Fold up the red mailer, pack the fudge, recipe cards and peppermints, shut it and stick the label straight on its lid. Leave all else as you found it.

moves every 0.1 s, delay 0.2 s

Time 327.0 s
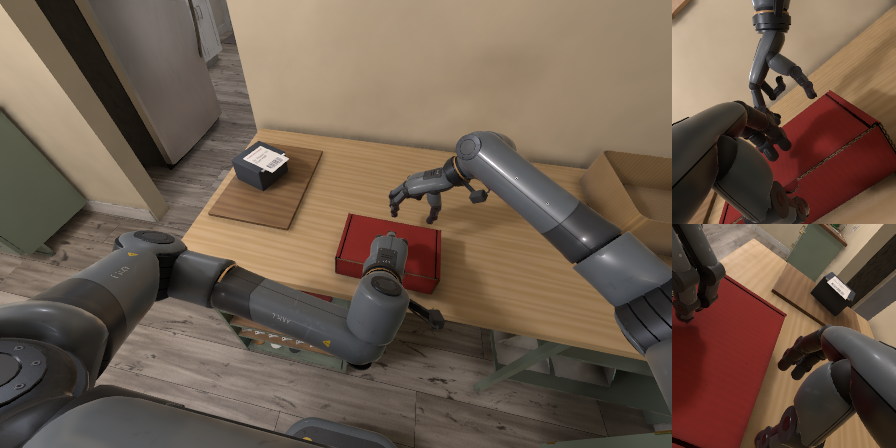C550 R553626364499600497407500537057t517510624i527583625m506584624r487540567e601579276 L528627332509593536476537410045t517484624i526422625m506422624r487460567e429591308 E512550

R535478475502502499500t500510500i499489500m500489500 L465486525515500496500t500501500i500501500m500501500r500499500e461481494
R535479475501502500500t500509500i500495500m500495500 L459488528516500496500t500498500i500503500m500503500e458479490
R533480476501502500500t500502500i500497500m500496500 L459489529515500496500t500492499i499506500m500506499r500500499e461478487
R521487485t500503500 L462490528515498497500t500499500i500501500m500502500r500501500e468481487
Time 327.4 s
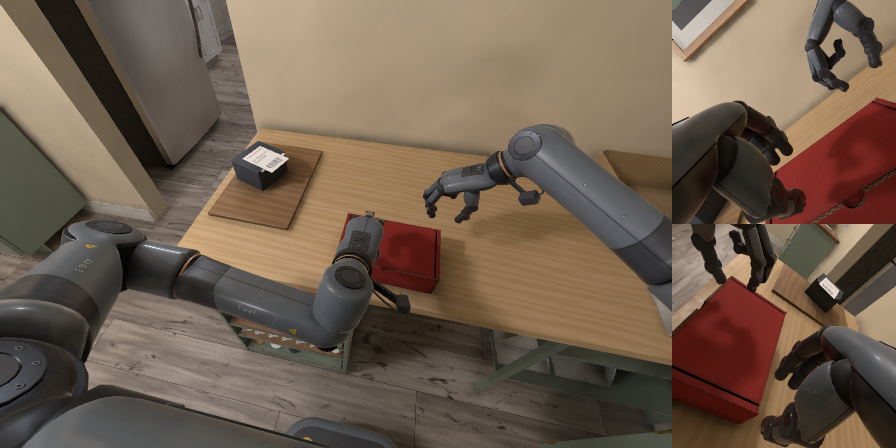C549 R569616353500600500409500541035t517521624i526572625m506573624r487540567e615575262 L512620344515582555479557420036t517480624i526427625m506427625r487459567e413582306 E512550

Ri500497500 L465492527514496498500t500495499i500503499m500503499e477485489
R500501500499501500500t500508498i500495499m500496499r500500498 L468496529512493499500t500502500i500499500m500500501r500500501e486492492
Rt500501500i500500499m500500501r500501500 L471499530510490499500i500501500e495499496
Ri500501500m500501500r500500501 L474500529509486500500e503504501
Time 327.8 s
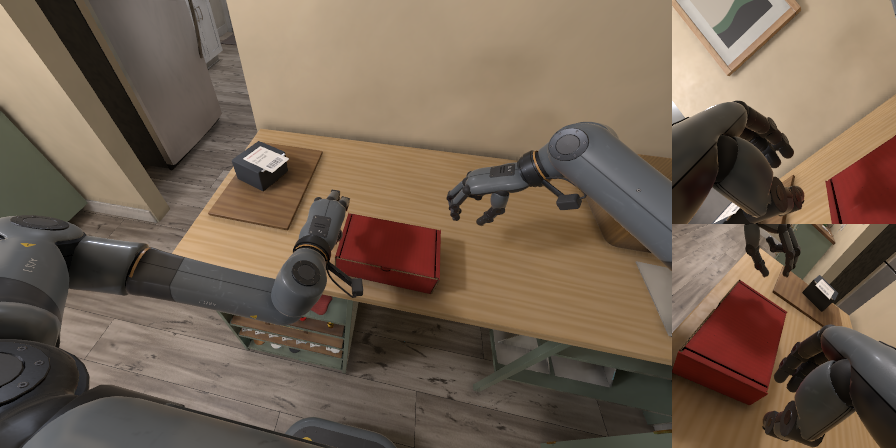C549 R572614351500600501409500542030t517523624i526569625m506570624r487540566e618573258 L499617356513571569485571431029t517475623i526430624m506430624r487460567e402576302 E512550

Rr500500501 L477501528508484501500
L478501528507484501500
L477502529507483501500
L477502529507483501500
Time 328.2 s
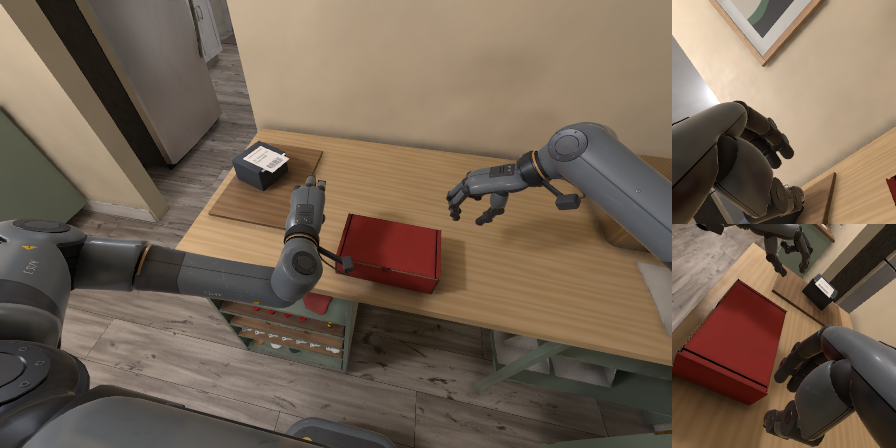C549 R572614351500600500409500542031t517523624i526570625m506571624r487540567e618573258 L486616371493561579502580439031t517477623i526430624m506430625r487460567e404579302 E512550

L478503528507484501500e515509507
L478502528507484501500e517508508
L478502529506484500500e518509506
L478506530504486499500e517508505
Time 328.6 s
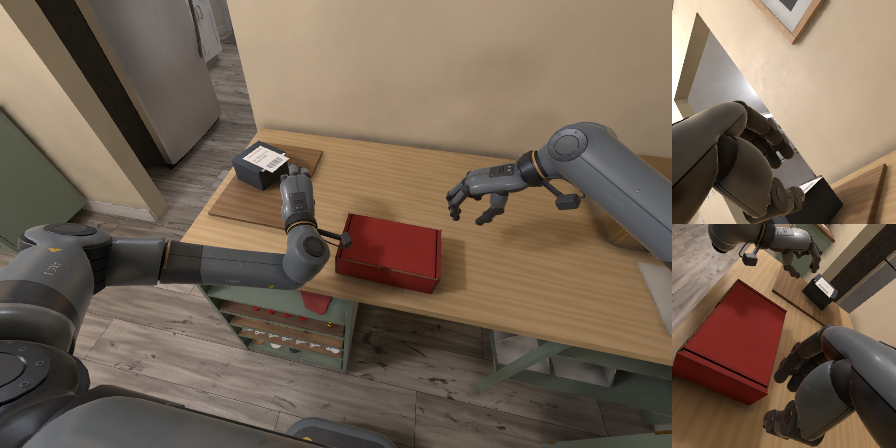C549 R572614351500600500409500542031t517523624i526570625m506571624r487540567e618573258 L477617382475553581513585449031t517477623i526430624m506430625r487460567e411583305 E512550

L479512530500489499500e515507505
L481520530495493497500e510505504
L484524528491497495500
L491516517
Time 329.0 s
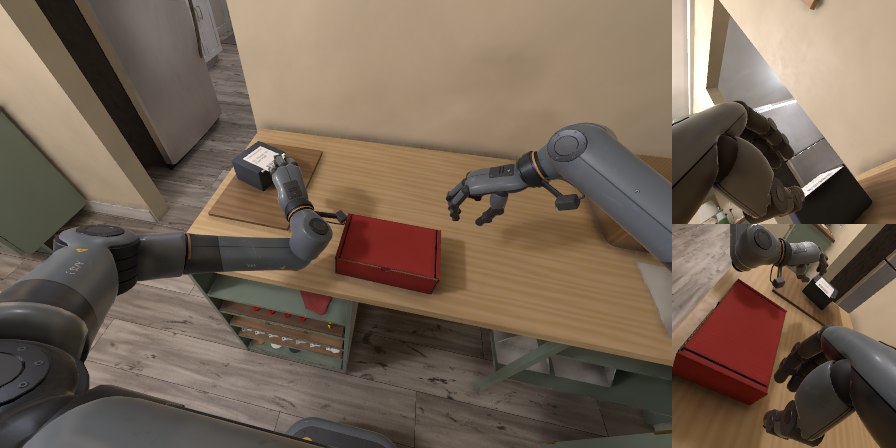C549 R572614351500600500409500542031t517523624i526570625m506571624r487540567e618573258 L466624397463555575525583451031t517477623i526430624m506430625r487460567e417586307 E512550

L498505505498501499500
hold
hold
L500500500
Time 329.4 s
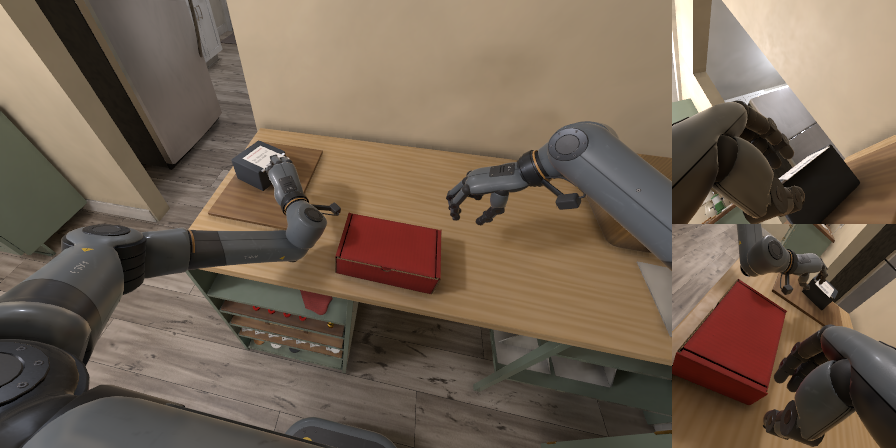C549 R572614351500600500409500542031t517523624i526570625m506571624r487540567e618573258 L465627400464559573526581448031t517477623i526430624m506430625r487460567e418586307 E512550

hold
hold
L501500500
hold
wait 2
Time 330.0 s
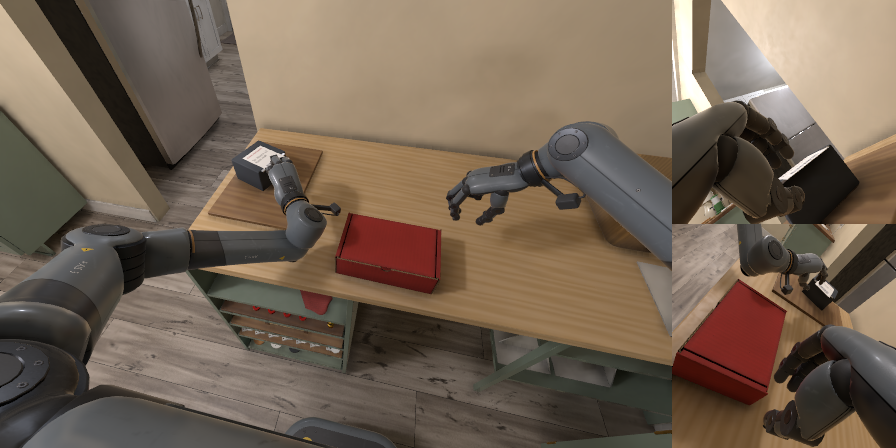C549 R572614351500600500409500542031t517523624i526570625m506571624r487540567e618573258 L465627400464559573526581447031t517477623i526430624m506430625r487460567e418586307 E512550

L494502510t500496500i500504500m500506499
L489504520
L489503520i500504500
L491502516499500500500t500497500i500503500m500502500
L493501514t500499500i500501500
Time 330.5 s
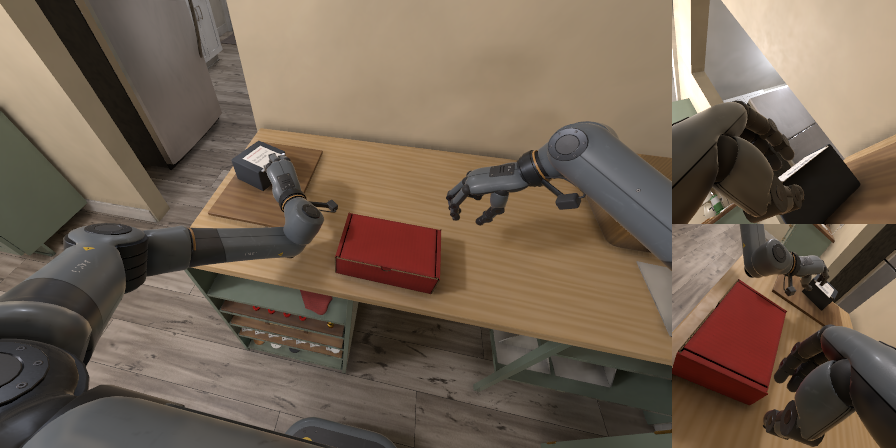C549 R572614351500600500409500542031t517523624i526570625m506571624r487540567e618573258 L462628407464559573526581448023t517474623i525433624m506435624r487460567e420586308 E512550

L494500513t501491498i500504499m500504499r500500498
L496499508t500498500i500501500m500500501r500500499
Lt500495499i500503499m500503499r500500499
Lt499503502i500499501m500498501r500500501
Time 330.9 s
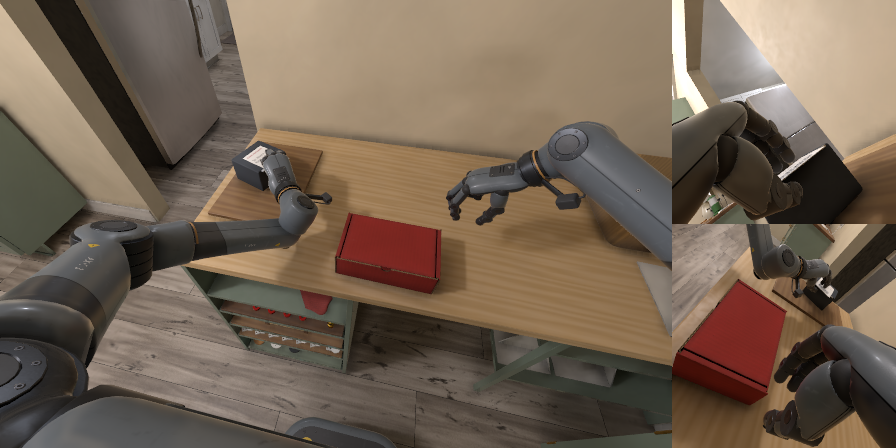C549 R572614351500600500409500542031t517523624i526570625m506571624r487540567e618573258 L459629412464559572526581447016t517469622i525436624m506437624r487460566e421586309 E512550

Lt500502501
hold
Lt500501500m500499500
Lt500495500i499506500m500505500
hold
Lt500495500i499506500m500505500
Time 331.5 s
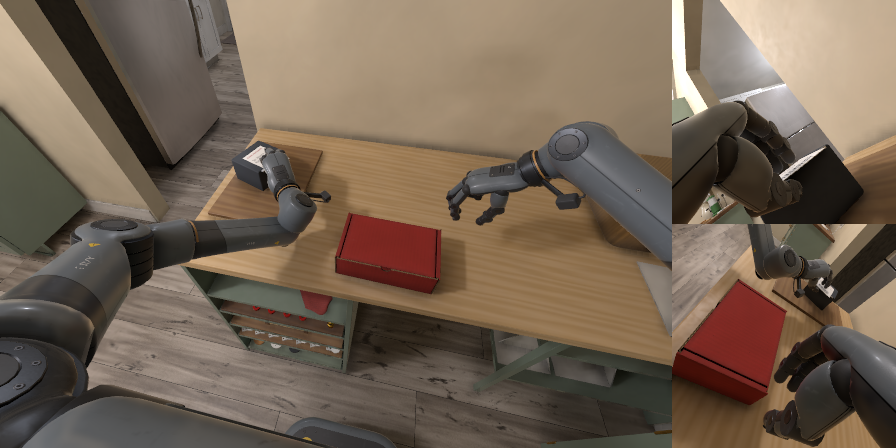C549 R572614351500600500409500542031t517523624i526570625m506571624r487540567e618573258 L459628412464559572526581447017t517470624i525436625m506436625r487460567e421586309 E512550

Lt500495500i499506500m500506500
Lt500496500i499506500m500506500
Lt500496500i499507500m500506500
Lt500499499i500503499m500501499
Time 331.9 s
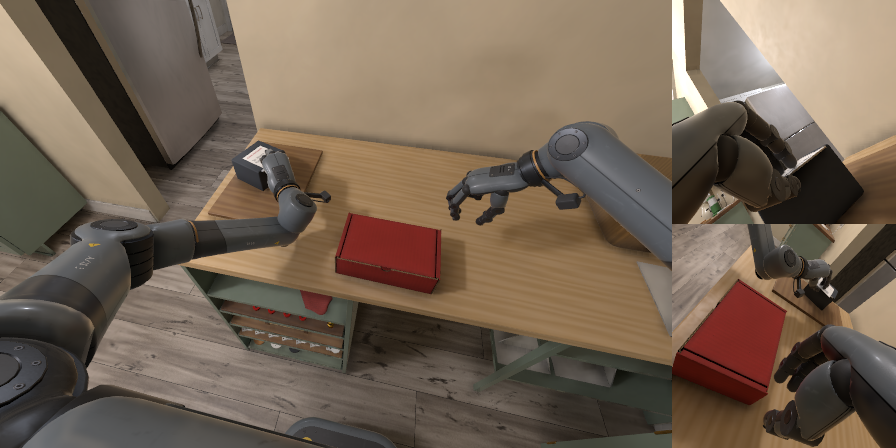C549 R572614351500600500409500542031t517523624i526570625m506571624r487540567e618573258 L459628412464559572526581447005t517464624i524443625m506443625r487460567e421586309 E512550

Lt500494498i500504498m500502498r500500499
Lt501490497i500504497m500504497r500500497
Li500501498
Li500502498r500500497
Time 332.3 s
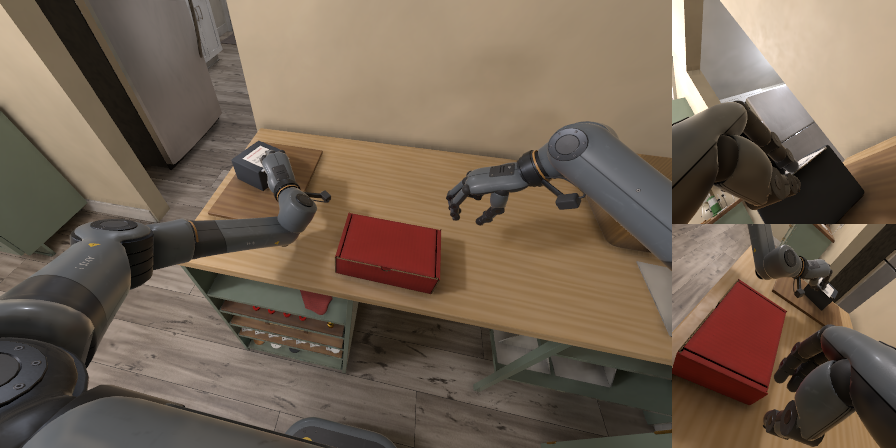C549 R572614351500600500409500542031t517523624i526570625m506571624r487540567e618573258 L459628412464559572526581447002t516464624i524447626m506444625r487460566e421586309 E512550

Lt501493498i500504498r500500497
Lt501495498i499506498r500500497
hold
L500497500r500500497
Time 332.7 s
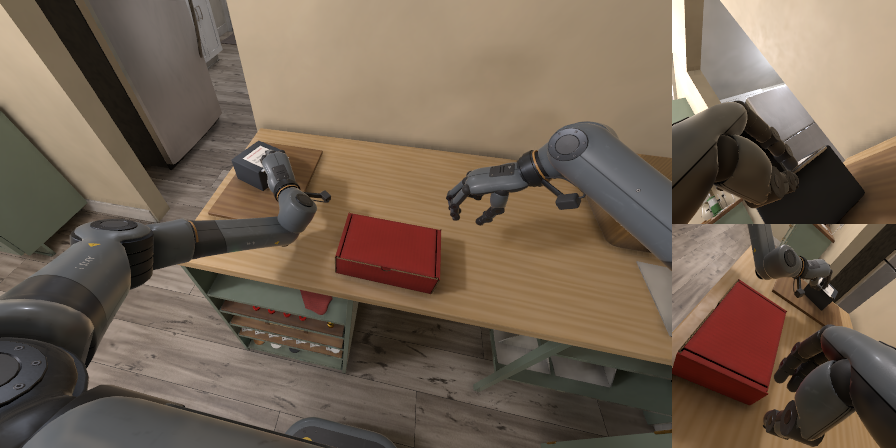C549 R572614351500600500409500542031t517523624i526570625m506571624r487540567e618573258 L459628412464559572526581447001t517461623i524444625m506444625r487460562e421586309 E512550

L500491498
L502484496e494492501
L504480494r500499498e493490502
L504476492m500501500e492490502
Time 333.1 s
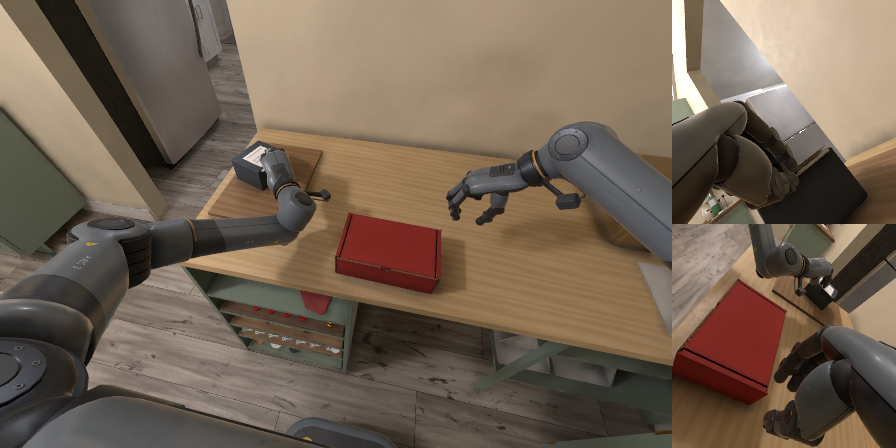C550 R572614351500600500409500542031t517523624i526570625m506571624r487540567e618572257 L459626412464559572526581447000t517461623i524446625m506446624r487460559e419584308 E512550

L504475492r500499498
L504473492t500497499i500502499r500499499
L504471492t500498500i500501500r500499500
L504468491
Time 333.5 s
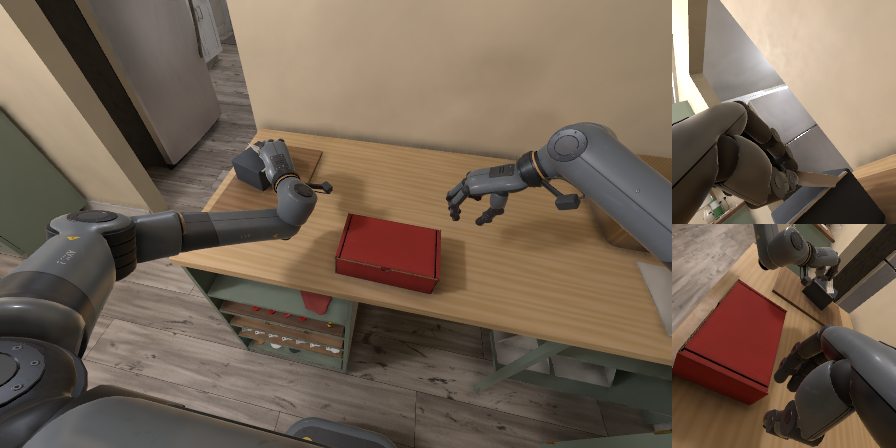C549 R572614351500600500409500542031t517523624i526570625m506571624r487540567e618573258 L461616409464559572526581447000t517460622i524448624m506447624r487459557e415580309 E512550

L505466491m500499500r500500501e493487502
L504473493i500503499m500501500r500500501
L501487497t500497499
Lr500500501
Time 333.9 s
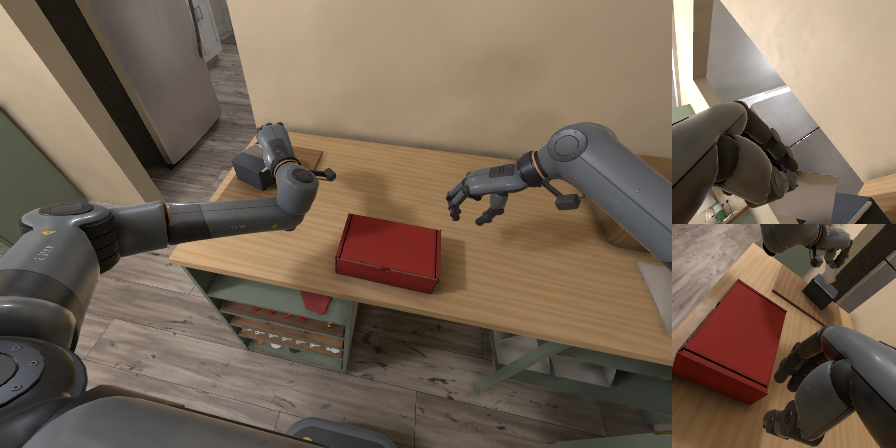C549 R572614351500600500409500542031t517523624i526570625m506571624r487540567e618573258 L463601404464559572526580447000t517460623i524447625m506447624r487458558e411575309 E512550

hold
hold
L517501494502507500500
L532501489503514501500
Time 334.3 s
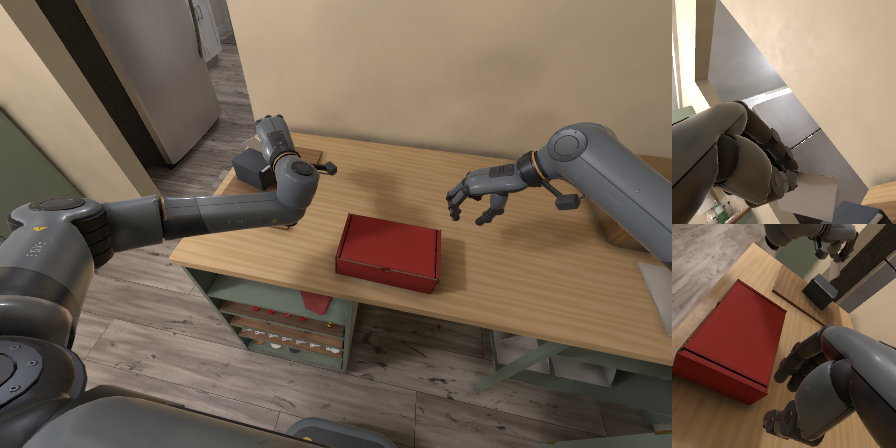C549 R572615351500600500409500542031t517523624i526570625m506571624r487540567e618573257 L463600404464559572526580447000t517460623i524448624m506447624r487458559e411575309 E512550

L537502487502517501500e498498500
L537502486502518501500t500496499i500503499e497496500
L537502484502518500500e498499499
L538502481502518500500e498499499
